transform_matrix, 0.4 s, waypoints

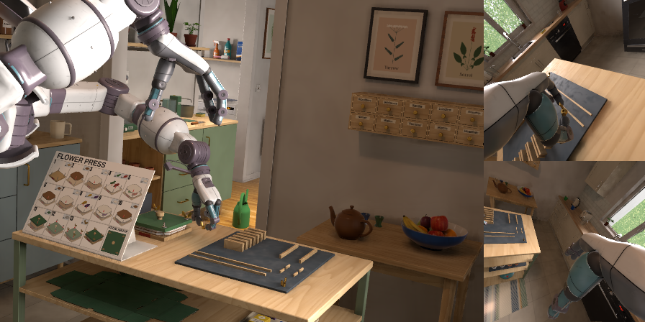R 393 -514 532, 1 -1 -100, 100 0 1, 119, tips 21 -14 152, 30 130 154, 6 130 155. L 640 72 98, 2 2 -100, -31 95 1, 17, tips 24 -32 133, 26 -83 135, 9 -55 79. Base. Camera 68 -1783 687, 34 92 -18, 94 -33 8
right matrix: -0.001 1.000 0.010 0.393 1.000 0.001 -0.008 -0.514 -0.008 0.010 -1.000 0.532; gripper: 0.119; thumb: 0.021 -0.014 0.152; index: 0.030 0.130 0.154; middle: 0.006 0.130 0.155
left matrix: -0.949 -0.315 0.020 0.640 -0.315 0.949 0.016 0.072 -0.024 0.009 -1.000 0.098; gripper: 0.017; thumb: 0.024 -0.032 0.133; index: 0.026 -0.083 0.135; middle: 0.009 -0.055 0.079
base: 0.000 0.000 0.000

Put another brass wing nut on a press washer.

right matrix: -0.001 1.000 0.009 0.393 1.000 0.001 -0.010 -0.514 -0.010 0.009 -1.000 0.532
left matrix: -0.993 0.116 0.005 0.614 0.116 0.993 0.008 0.125 -0.004 0.008 -1.000 0.113; gripper: 0.001; thumb: 0.024 -0.038 0.131; index: 0.027 -0.076 0.133
